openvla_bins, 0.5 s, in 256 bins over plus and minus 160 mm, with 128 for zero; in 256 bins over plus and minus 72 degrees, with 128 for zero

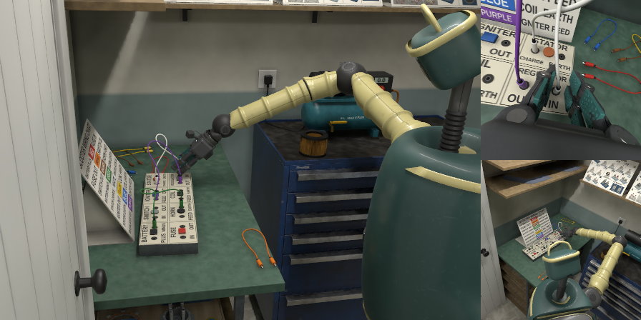R -228 25 1833, -73 65 21, -7 -38 92, 26. Base. Camera 813, 4 -92 -38

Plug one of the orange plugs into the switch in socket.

142 97 116 128 128 128 59 128 128 128
